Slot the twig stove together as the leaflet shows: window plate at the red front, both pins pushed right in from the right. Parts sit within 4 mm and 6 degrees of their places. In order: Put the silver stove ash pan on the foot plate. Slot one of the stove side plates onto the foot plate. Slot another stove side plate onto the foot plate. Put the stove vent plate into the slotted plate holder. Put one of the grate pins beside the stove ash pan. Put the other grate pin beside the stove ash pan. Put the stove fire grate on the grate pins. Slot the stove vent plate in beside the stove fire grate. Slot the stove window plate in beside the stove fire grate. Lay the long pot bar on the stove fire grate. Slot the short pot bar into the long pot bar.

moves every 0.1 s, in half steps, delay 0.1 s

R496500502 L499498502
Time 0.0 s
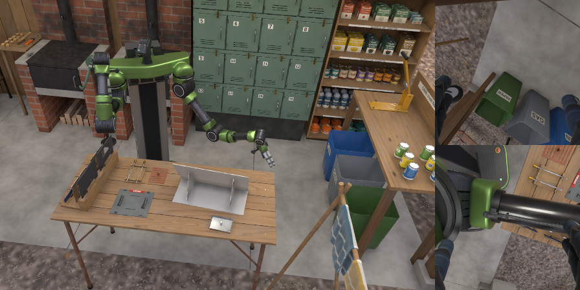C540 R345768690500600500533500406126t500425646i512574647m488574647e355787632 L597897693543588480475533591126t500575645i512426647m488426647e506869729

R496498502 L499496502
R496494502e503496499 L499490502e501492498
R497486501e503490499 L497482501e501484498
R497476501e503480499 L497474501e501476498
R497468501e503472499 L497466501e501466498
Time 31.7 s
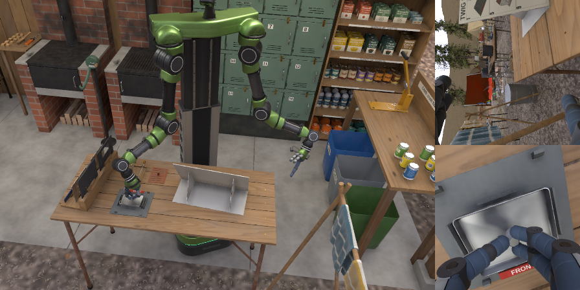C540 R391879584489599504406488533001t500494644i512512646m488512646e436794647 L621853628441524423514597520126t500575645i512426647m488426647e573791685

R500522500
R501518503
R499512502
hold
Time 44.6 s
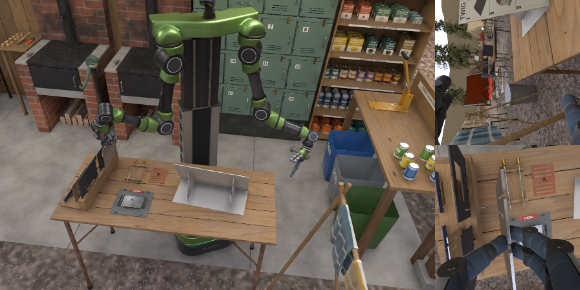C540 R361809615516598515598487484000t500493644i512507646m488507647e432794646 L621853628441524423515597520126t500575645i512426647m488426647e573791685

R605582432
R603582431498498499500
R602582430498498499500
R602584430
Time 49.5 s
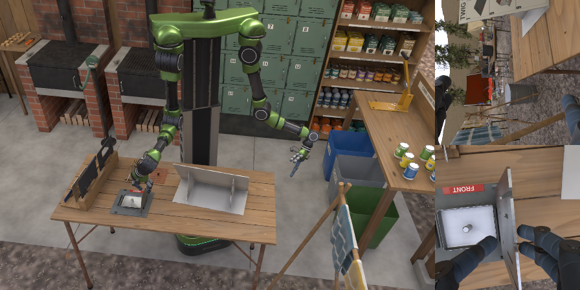C540 R409858582509598515599492489024t500479645i512520646m488520647e443795655 L621853628441524423514597520126t500575645i512426647m488426647e573791685

R505420480493502500500
R510402455484504500500
R515392435475506499500
R517388420469508498500
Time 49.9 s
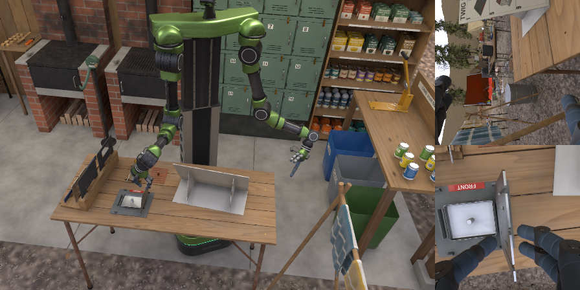C540 R410848580509599512599493488024t500479645i512520646m488520647e443795655 L621853628441524423514597520126t500575645i512426647m488426647e573791685

R517386415467508497500
R518388413467508497500
R516392417470508496500
R513414431473506498500
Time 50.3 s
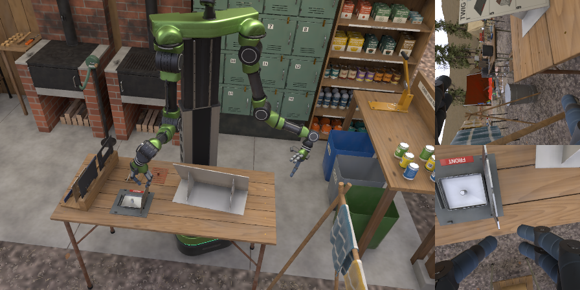C540 R413831566510599495598490486024t500479645i512520646m488520647e441794649 L621853628441524423514597520126t500575645i512426647m488426647e573791685

R509436449479506497500
R507462469
hold
hold
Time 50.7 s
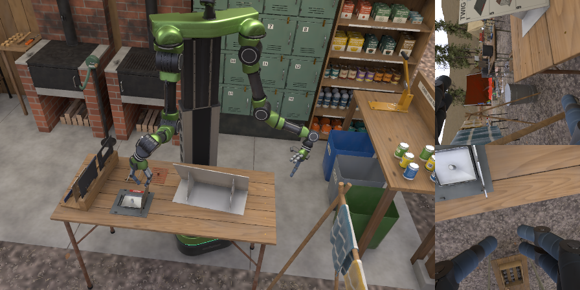C540 R415819556511598482598486484024t500479645i512520646m488520647e440794642 L621853628441524423514597520126t500575645i512426647m488426647e573791685

hold
hold
hold
B499498500
B494494500
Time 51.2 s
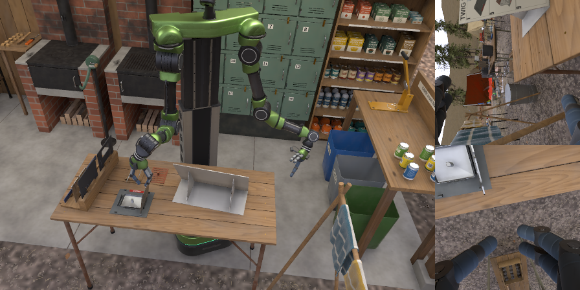C540 R415819556511598481598486484024t500479645i512520646m488520647e440794642 L621853628441524423514597520126t500575645i512426647m488426647e573791685

R496500502 B488487500
B481479500
B475472500
R488500505498500499500 B469466500
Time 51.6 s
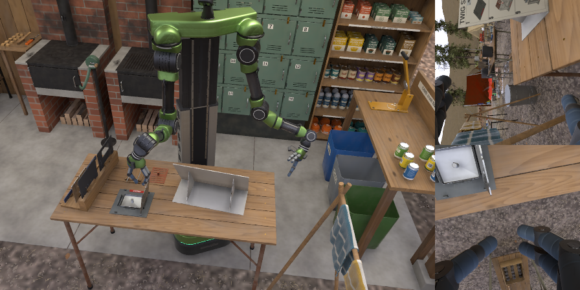C540 R410819558510598481598487484024t500479645i512520646m488520647e434794645 L616853631441524423514597520126t500575645i512426647m488426647e567791687

B465460500
B461456500
B457452500
B454450499
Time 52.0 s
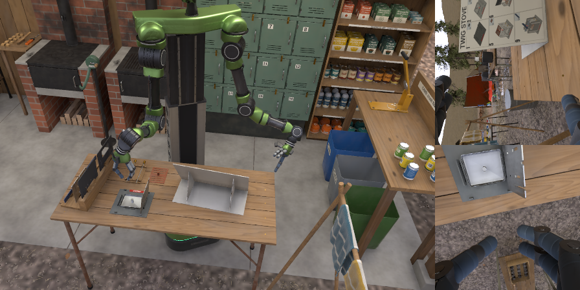C540 R386819568511597480598486484024t500479645i512520646m488520647e408794656 L592853640441524423514597519126t500575645i512426647m488426647e541791698

B453448499
R496500502 B452447500
B452447500
B453448500
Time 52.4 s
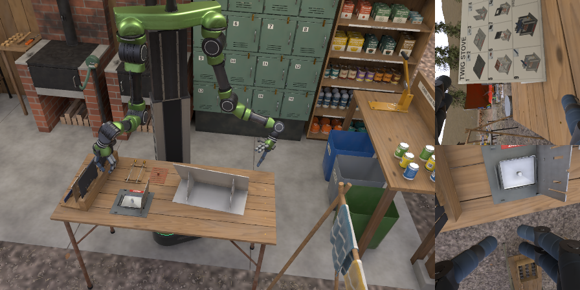C540 R362819578511597480598486484024t500479645i512520646m488520647e388794665 L568853650441524423514597519126t500575645i512426647m488426647e520791706

B456450500
B458453500
B462458500
B466463500
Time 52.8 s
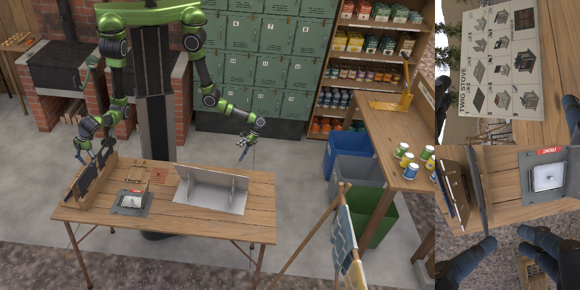C540 R335819588511597480598486484024t500479645i512520646m488520647e361794675 L542853661441524423515597519126t500575645i512426647m488426647e494791717

B472468500
B477475499
B483482499
B490489500
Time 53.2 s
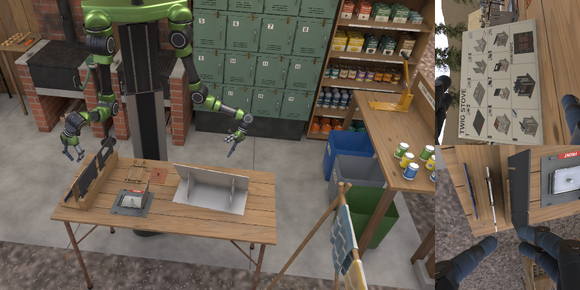C540 R316819596511597480598486483024t500479645i512520646m488520647e342794683 L523852669441524423515597519126t500575645i512426647m488426647e475791725

hold
hold
hold
hold
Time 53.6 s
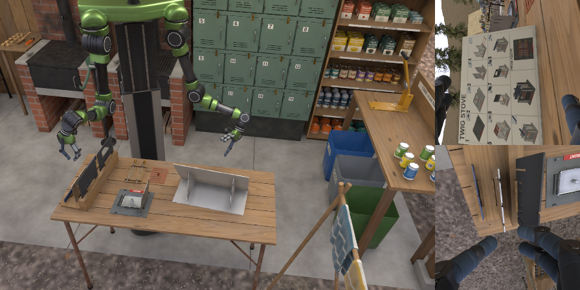C540 R314819597511597480598486483024t500479645i512520646m488520647e341794684 L521853669441524423515597519126t500575645i512426647m488426647e473791726

hold
hold
hold
hold
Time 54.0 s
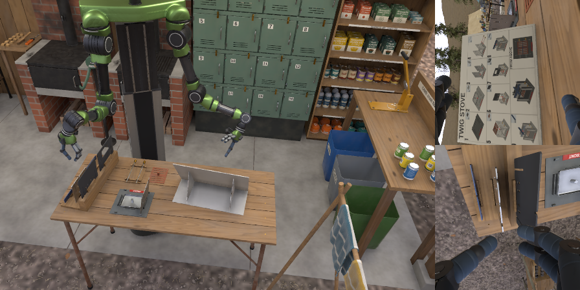C540 R315819597511597480598486483024t500479645i512520646m488520647e341794684 L521853669441524423515597519126t500575645i512426647m488426647e473791726

hold
hold
hold
hold
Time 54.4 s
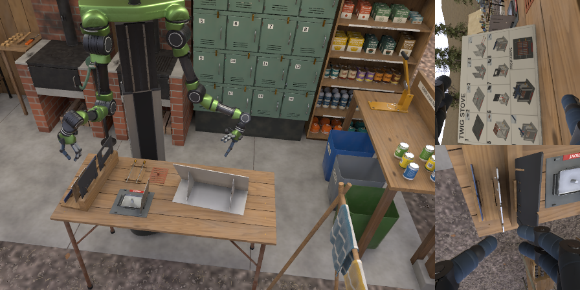C540 R315819597511598480598486483024t500479645i512520646m488520647e341794684 L522853669441524423514597520126t500575645i512426647m488426647e473791726

hold
R497516501
R497536501
R500572500
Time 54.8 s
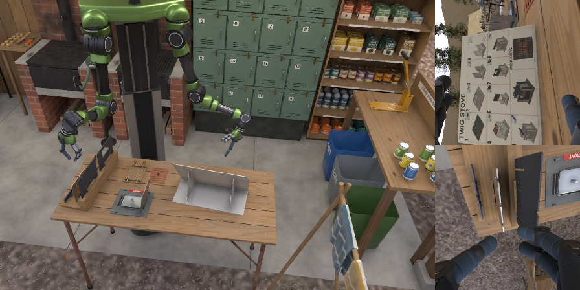C540 R315820597511597480598486483024t500479645i512520646m488520647e341794684 L521853669441524423515597519126t500575645i512426647m488426647e473791726

R499602502
R501624503
R501632503
R501612503
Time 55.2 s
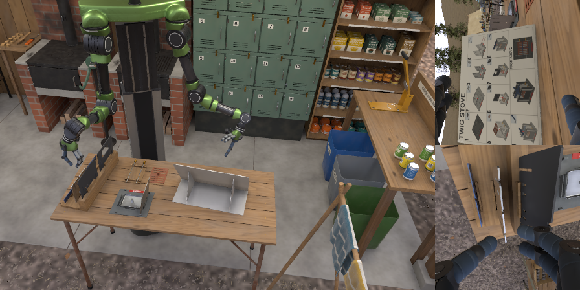C540 R315835597511598481598486483024t500479645i512520646m488520647e342794688 L522853669441524423514597520126t500575645i512426647m488426647e473791726

R501586503
R499552502
hold
hold
